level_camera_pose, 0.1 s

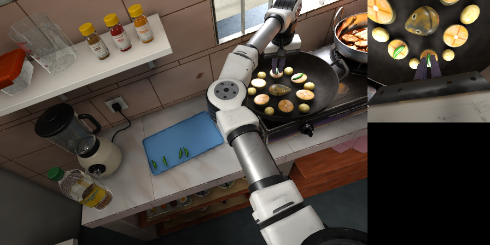R 219 575 620, 0 100 0, -100 0 7, 11. Base. Camera 1382, -19 78 59, 97 24 0
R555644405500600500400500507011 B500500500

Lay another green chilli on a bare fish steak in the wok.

R555645405500600500400500507008
